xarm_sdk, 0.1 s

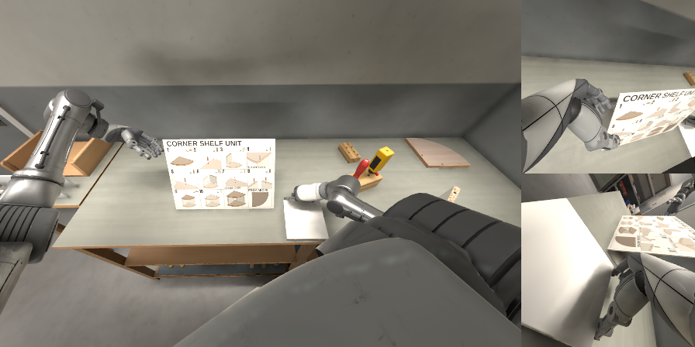R 381 -411 14, 36 -21 -91, 56 83 3, 73, tips 9 -10 133, 16 112 134, 7 47 80, -11 43 71. L 728 38 244, -67 -41 -62, -73 46 50, 54, tips 13 -16 134, 25 -86 136, 7 -86 135, -11 -86 131. Base. Head -32 50. Camera 121 -43 699, 54 -34 -77, -53 -85 0
right.set_servo_cartesian([381.1, -410.6, 14.0, 178.0, 24.3, 144.8])
right.set_gripper_position(600)
right.move_thumb(8.8, -9.7, 132.8)
right.move_index(16.1, 112.3, 134.2)
right.move_middle(6.5, 47.1, 80.4)
right.move_ring(-10.8, 43.2, 71.4)
left.set_servo_cartesian([727.7, 38.5, 243.9, 141.0, -37.7, -95.8])
left.set_gripper_position(439)
left.move_thumb(12.9, -15.9, 134.2)
left.move_index(24.8, -85.6, 135.6)
left.move_middle(6.6, -85.7, 135.2)
left.move_ring(-11.2, -86.0, 131.0)
base.move(0.0, 0.0, 0.0)
head.move(-31.9, 50.4)

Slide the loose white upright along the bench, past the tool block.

right.set_servo_cartesian([353.0, -393.4, 13.1, 178.0, 24.3, 144.9])
right.set_gripper_position(605)
right.move_thumb(8.8, -10.7, 132.8)
right.move_index(16.5, 112.3, 134.4)
right.move_middle(6.2, 46.6, 80.3)
right.move_ring(-10.8, 43.2, 71.3)
left.set_servo_cartesian([727.5, 38.6, 244.1, 141.0, -37.7, -95.8])
left.move_thumb(12.7, -16.0, 134.2)
left.move_index(24.7, -85.8, 135.6)
left.move_middle(6.1, -85.2, 135.1)
left.move_ring(-11.1, -86.1, 131.0)
base.move(0.0, 0.1, 0.0)
